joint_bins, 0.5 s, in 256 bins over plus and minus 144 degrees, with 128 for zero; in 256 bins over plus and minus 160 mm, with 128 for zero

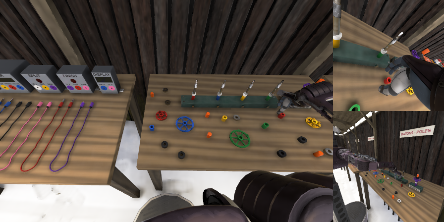R joints 118 106 -127 84 -123 52 -132, 320 -649 79, 0 1 -100, 57 -82 -1, 39, tips 13 13 104, 20 65 105, 5 65 105, -9 34 56, -18 33 51. Torso joints 694. Base. Camera 121 -29 558, 58 -20 -79, -33 -95 0

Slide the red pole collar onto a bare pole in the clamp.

116 122 129 117 134 119 134 124 128 128 128 128 128 128 128 128 128 128 128 128 128 128 128 126 128 128 128
